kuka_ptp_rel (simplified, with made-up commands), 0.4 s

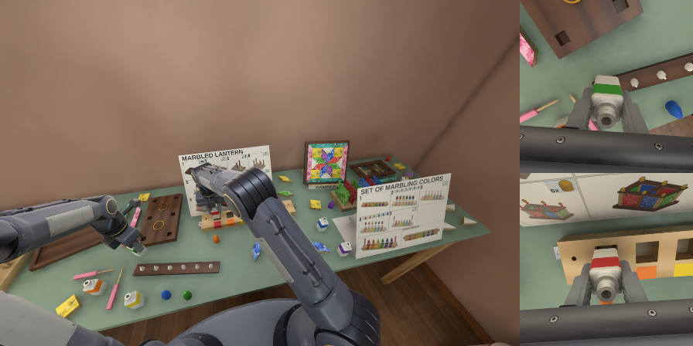R joints -42 69 -24 60 5 64 28, 544 83 87, 0 0 -100, 0 -100 0, 31. L joints 19 21 2 105 -26 51 -34, 420 357 123, 0 1 -100, -54 -84 0, 31. Torso joints 573. Base. Camera 55 -16 734, 72 -16 -67, -21 -98 0

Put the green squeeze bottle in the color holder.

R: PTP_REL {A1 0.31, A2 0.72, A3 0.15, A4 0.46, A5 0.04, A6 -1.23, A7 -0.08}
R: GRIP(26.6)
L: GRIP(26.6)
